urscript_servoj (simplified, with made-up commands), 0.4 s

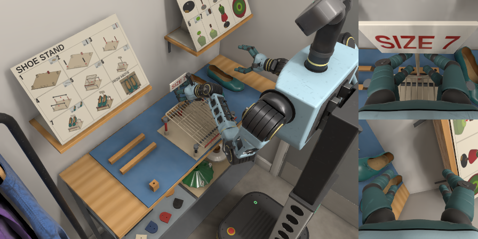R joints -32 26 2 125 -7 -12 55, 479 -274 255, 98 12 -17, 20 -39 90, 93, tips 19 -55 131, 19 55 131, -19 55 131, -19 -55 131. L joints 11 -6 -31 87 -35 -53 131, 594 40 185, 85 3 -53, 2 -100 -2, 21, tips 19 18 130, 19 -19 131, -19 -18 131, -19 19 131. Torso joints 870. Base. Camera -184 835 1253, 46 -47 -75, -73 -68 -2
right: servoj([-0.5630, 0.4533, 0.0367, 2.1888, -0.1300, -0.2175, 0.9599])
right: rq_move(42)
right: set_thumb([0.019, -0.055, 0.131])
right: set_index([0.019, 0.055, 0.131])
right: set_middle([-0.019, 0.055, 0.131])
right: set_ring([-0.019, -0.055, 0.131])
left: servoj([0.1937, -0.1068, -0.5346, 1.5261, -0.6115, -0.9185, 2.2878])
left: rq_move(208)
left: set_thumb([0.019, 0.018, 0.130])
left: set_index([0.019, -0.019, 0.131])
left: set_middle([-0.019, -0.018, 0.131])
left: set_ring([-0.019, 0.019, 0.131])
set_torso([0.870])
set_base([0.000, 0.000, 0.0000])

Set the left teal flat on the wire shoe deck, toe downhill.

right: servoj([-0.6016, 0.4112, -0.0309, 2.1599, 0.2786, -0.5109, 1.5014])
right: set_thumb([0.019, -0.055, 0.132])
left: servoj([0.1940, -0.1069, -0.5346, 1.5242, -0.6122, -0.9173, 2.2888])
left: rq_move(206)
left: set_middle([-0.019, -0.019, 0.131])
set_base([0.000, 0.000, 0.0001])
